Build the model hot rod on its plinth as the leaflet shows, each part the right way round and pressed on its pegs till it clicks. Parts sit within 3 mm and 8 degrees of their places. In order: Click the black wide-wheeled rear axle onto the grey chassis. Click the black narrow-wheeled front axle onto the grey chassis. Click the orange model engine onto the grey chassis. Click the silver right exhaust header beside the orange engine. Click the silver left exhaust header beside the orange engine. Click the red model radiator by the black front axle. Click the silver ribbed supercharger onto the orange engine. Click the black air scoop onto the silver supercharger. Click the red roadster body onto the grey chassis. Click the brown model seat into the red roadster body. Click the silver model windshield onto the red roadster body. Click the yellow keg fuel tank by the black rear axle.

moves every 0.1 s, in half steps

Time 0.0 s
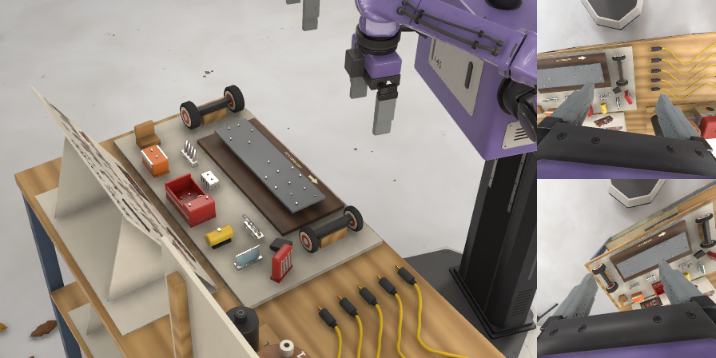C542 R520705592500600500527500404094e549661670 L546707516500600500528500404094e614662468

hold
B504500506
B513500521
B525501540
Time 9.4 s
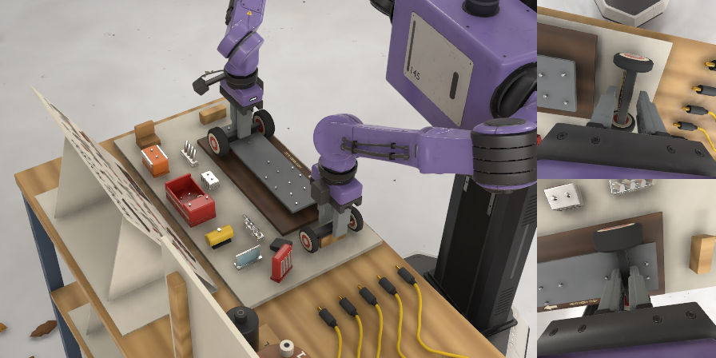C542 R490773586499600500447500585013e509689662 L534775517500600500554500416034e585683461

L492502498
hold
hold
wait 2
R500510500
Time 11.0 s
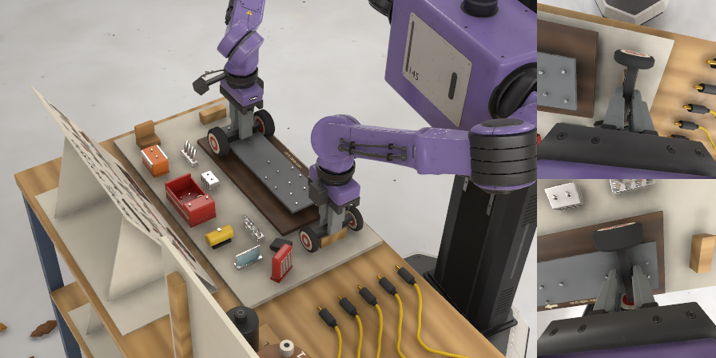C542 R490772586500600500447500585021e510689663 L533775516500600500554500416013e585684461

L500500500
R498486500 L500490500
R498458500 L500474500
R480434494 L496450506
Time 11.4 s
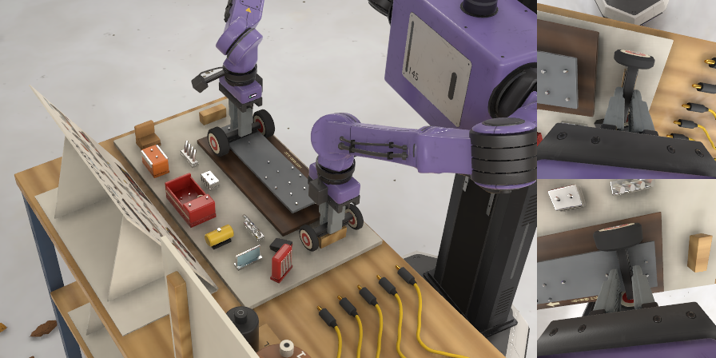C542 R489770586500600500447500585021e510688663 L533774516500600500554500416013e585683461

R450420483 L490424520
R413432470502502500532 L475420541
R379462459 L456438567
R357490451500502500540 L444472583
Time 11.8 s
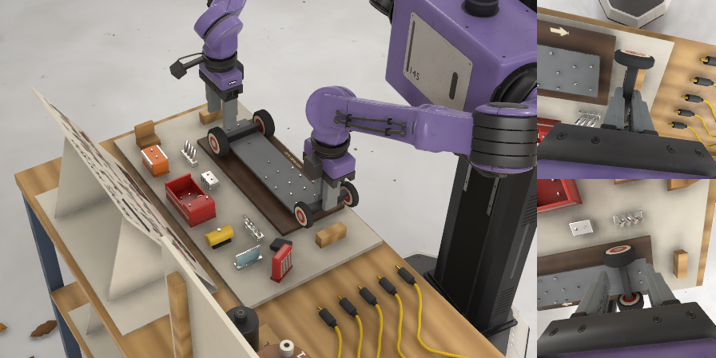C542 R477760582500600500447500585067e509684658 L529763522500600500554500416013e585678464

R347512448500502500527 L442506591
R345522446 L450528579
R349530448500502502500 L467538555
R371540455 L481534532
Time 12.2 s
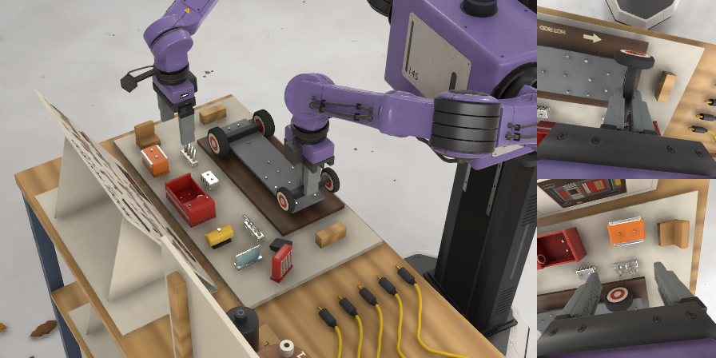C542 R454763574501600501448500585080e503687641 L522766534500600500554500416013e573680474

R405548466498502502500
R440546479
R470534489 L500504502
hold
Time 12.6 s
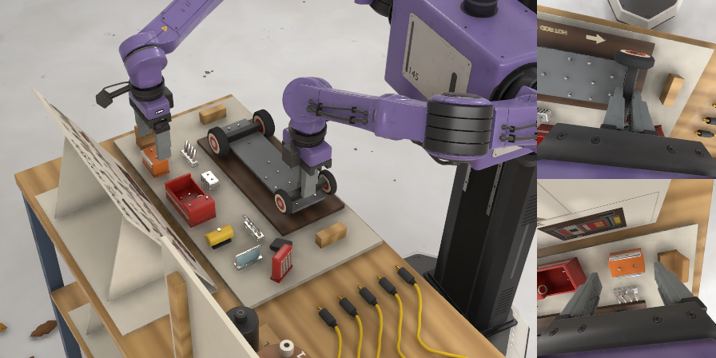C542 R445769570501600500449501586080e500694630 L521768535500600500554500416013e571681475

hold
hold
hold
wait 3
L504500500
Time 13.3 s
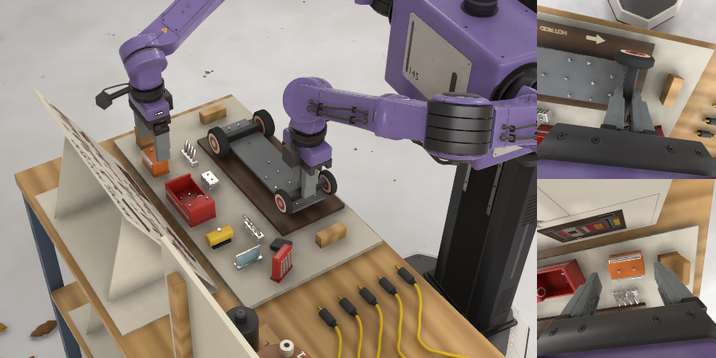C542 R444770570500600500449500586080e500694630 L521768535500600500554500416013e571682475

hold
hold
L502498500
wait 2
R500512500 L498508500
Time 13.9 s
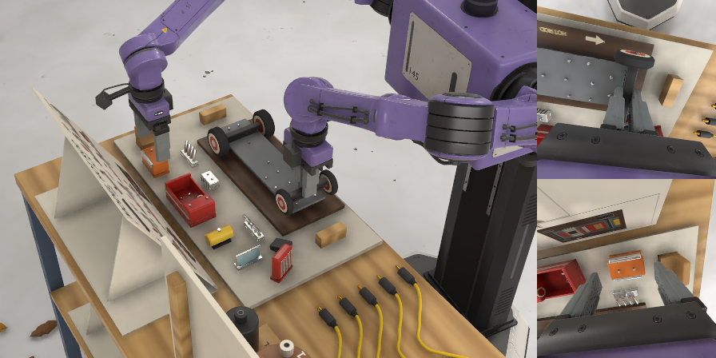C542 R444770570500600500449500586080e500694630 L522768535500600500554500416013e571681475

R498526500 L498516498
R498542500 L498522498
R498550500 L498524498
R500550500 L498526500
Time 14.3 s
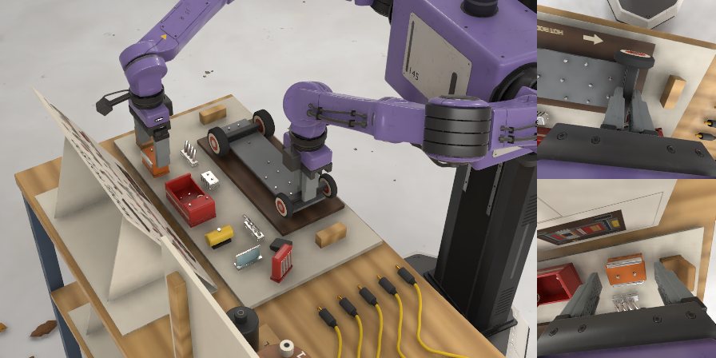C542 R444775570500600500449500586080e499697629 L522771534500600500554500416013e571683475

R500544500 L500526500
R500530500 L500524500
L500522500
L500524500
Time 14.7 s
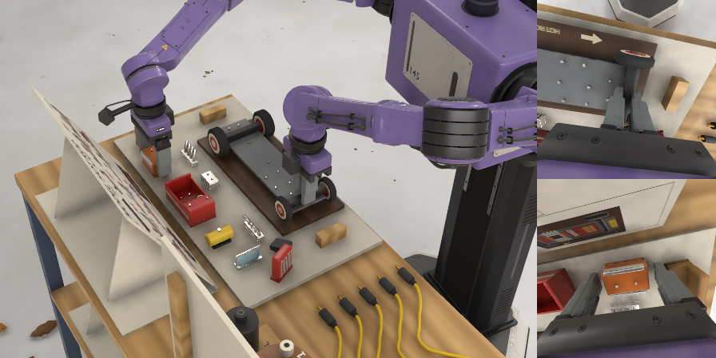C542 R444780570500600500449500586080e499699629 L522773534500600500554500416013e570684475

hold
hold
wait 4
R494504500
hold
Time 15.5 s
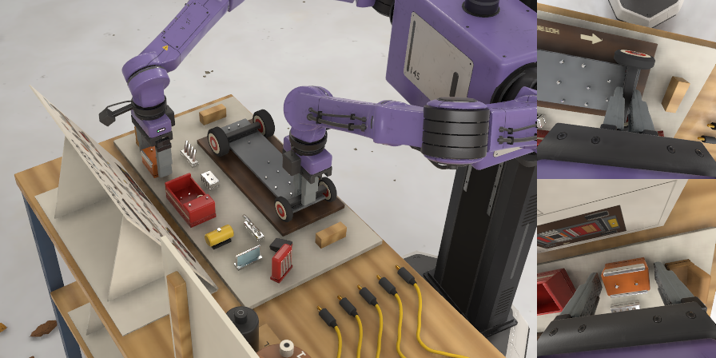C542 R445780570500600500449500586080e499700629 L522773534499600500554500416013e570684475

hold
hold
hold
L500508500
L500498500
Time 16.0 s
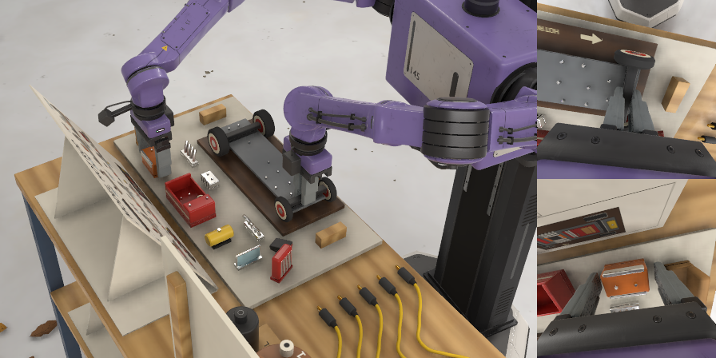C542 R444781570500600500449500586080e499700628 L522773534499600500554500416013e570684475

L500496500
hold
hold
hold
hold
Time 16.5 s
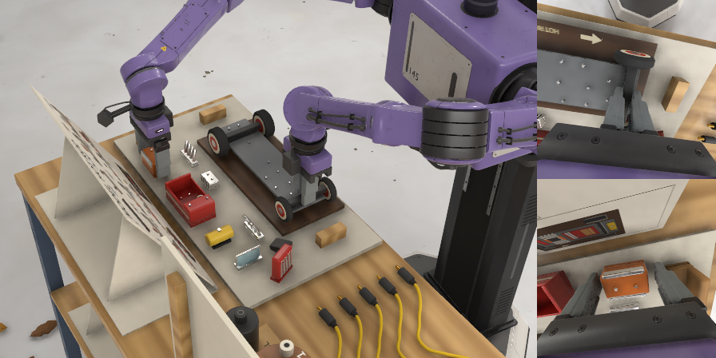C542 R444781570500600500449500586080e499700628 L522773534499600500554500416013e570684475

R500500500500500500460 L500496500500500498510
R500500500500500500460 L500496500500500498508
R500500500500500500460
R500502500500500502460
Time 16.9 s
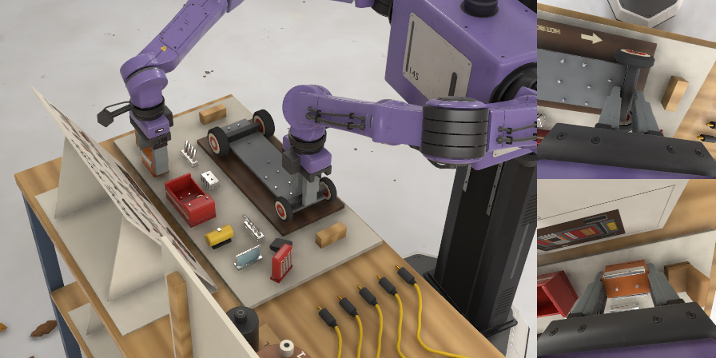C542 R444781570500600500449500586059e499700628 L521772534500600500554500416021e570683475

R500496500500500502490 L500498500
R500468500500500500490 L498482498
R502434498500500500490 L494462494500500500503
R508390496 L479442475
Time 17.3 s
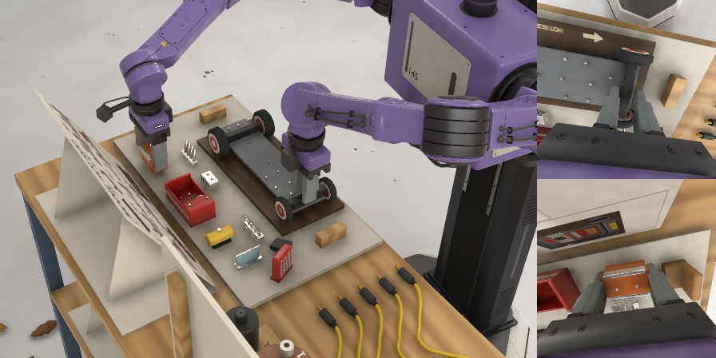C542 R444776570500600500449500586059e499698629 L521770534500600500554500416024e571683475

R526364493 L461430453500500502540
R566380482 L442438429500500500540
R609414471 L428454410500498500514
R645456459 L422470404
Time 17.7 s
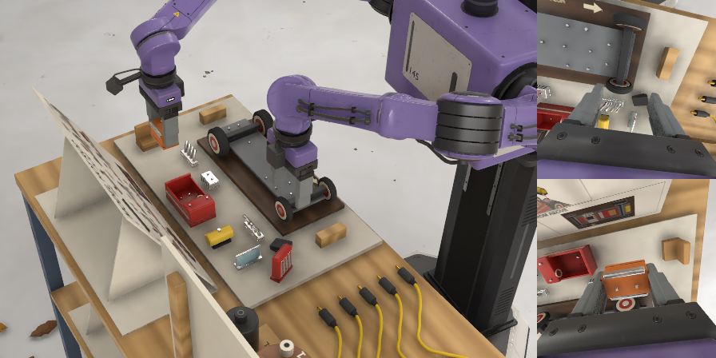C542 R453759567499600499449500586059e502688633 L513761524500600500554500416068e574680473

R663482454502498498500 L422480406
R671496452 L436486422
R675502452500496498500 L451490441
R677504450 L471494463
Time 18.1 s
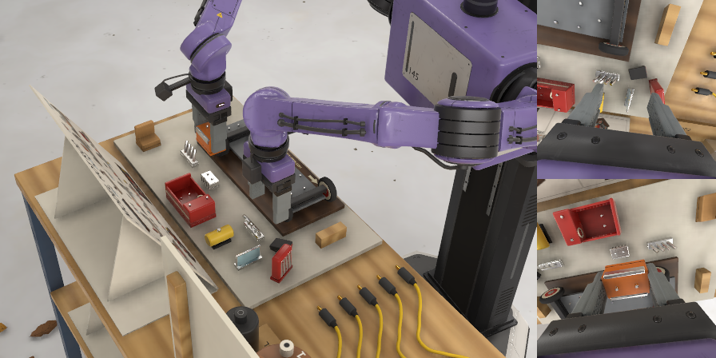C542 R478758560499600500448500585059e504683637 L503758512500600500554500416068e574681472

R677506450
R673516452500498498500
R665526456
R629544467500498498500 L500500498
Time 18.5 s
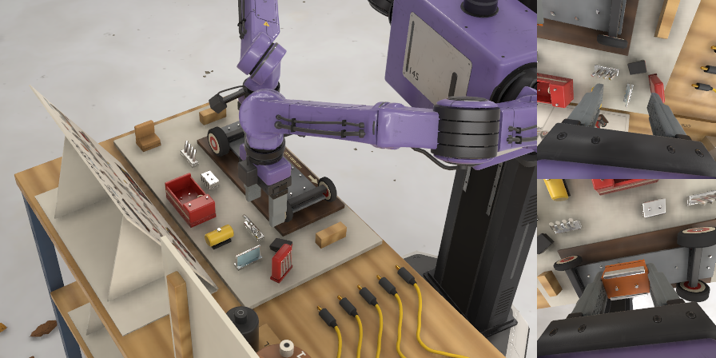C542 R503760553499600500447499585059e505681634 L502758511500600500554500416068e573682472

R589554478
R548546489
R522530495
hold
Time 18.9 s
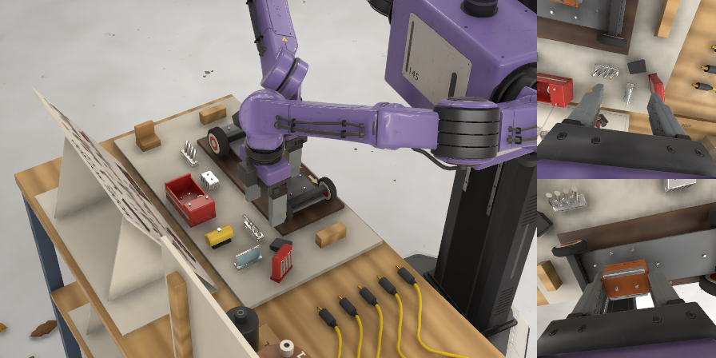C542 R511767551500600500446500584059e503683630 L502758511500600500554500416068e573682472

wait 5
R502498500
hold
hold
R502506500
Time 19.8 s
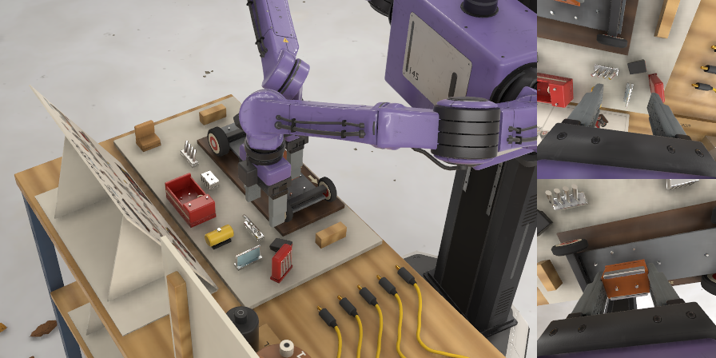C542 R511767551500600500446500584059e503683629 L502758511500600500555500416068e573682472

R500512500
R500520500
R500524500
R500526500
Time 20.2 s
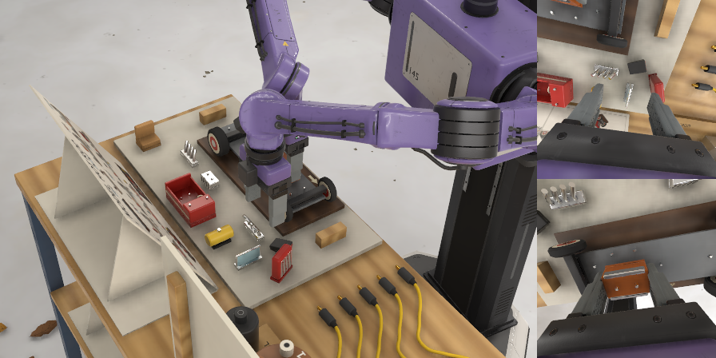C542 R511770551500600500446500584059e503684629 L502758511500600500555500416068e573682472

R500526500
R500522500
R500522500
hold
